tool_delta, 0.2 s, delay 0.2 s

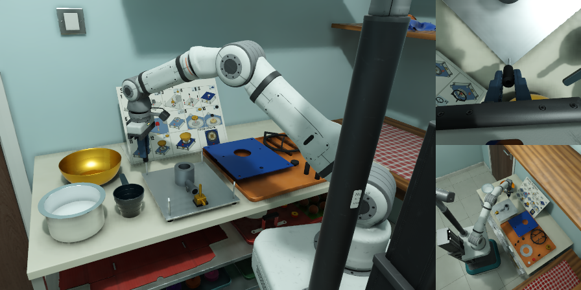R -234 481 959, 2 100 5, -21 5 -98, 17. Base. Camera 585, 1 42 91, 100 -3 0

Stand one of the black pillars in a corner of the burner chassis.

R501502510500499500496 B500500500
